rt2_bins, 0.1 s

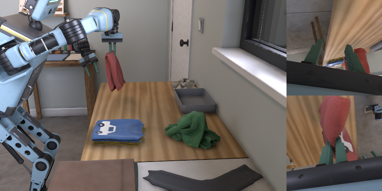R 535 -25 260, 0 0 -100, -100 -1 0, 7. L 394 180 96, 34 -57 -75, 91 1 41, 49. Base. Camera 621 -1550 602, 5 93 -36, 100 -5 0

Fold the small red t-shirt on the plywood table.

0 128 128 128 128 128 128 237 128 128 128 128 128 128 142 128 128 128
